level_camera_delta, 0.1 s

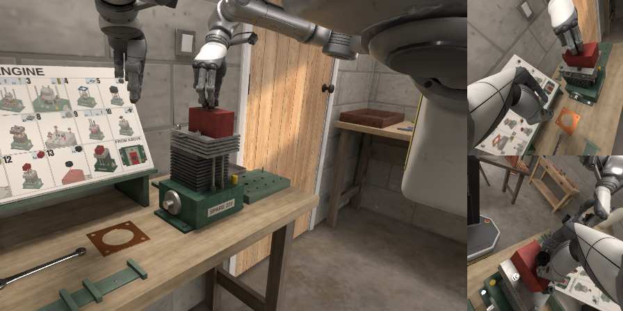R -51 99 784, -1 100 0, -31 0 -95, 28, tips 15 28 134, 26 73 135, 7 72 135, -11 47 60. L -188 71 607, 0 100 0, 20 0 -98, 11, tips 15 -31 134, 16 -69 135, 7 -47 80, -11 -44 72. Base. Camera 422, 2 29 96, 100 -6 0

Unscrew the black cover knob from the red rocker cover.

R501500500500491498499t500499500i500501500m500501500r500500500 L500500500500500500501t500500500i500500500m500500500r500500500 B500500500
